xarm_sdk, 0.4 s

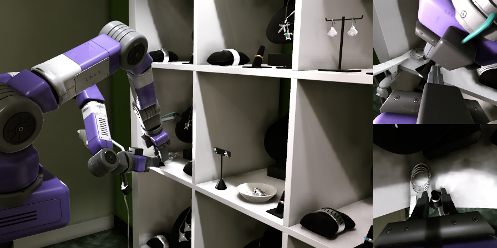R 581 136 36, 45 35 -82, 7 -93 -35, 32. L 547 121 19, 95 25 -19, 26 -97 0, 0. Camera -122 -995 391, 57 80 -18, 81 -58 1
right.set_servo_cartesian([581.3, 136.0, 35.8, -156.6, -26.7, -6.5])
right.set_gripper_position(285)
left.set_servo_cartesian([547.1, 120.9, 19.2, 179.6, -78.8, 15.3])
left.set_gripper_position(0)

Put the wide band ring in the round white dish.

right.set_gripper_position(213)
left.set_servo_cartesian([546.4, 121.0, 15.5, 180.1, -78.1, 14.6])
left.set_gripper_position(10)
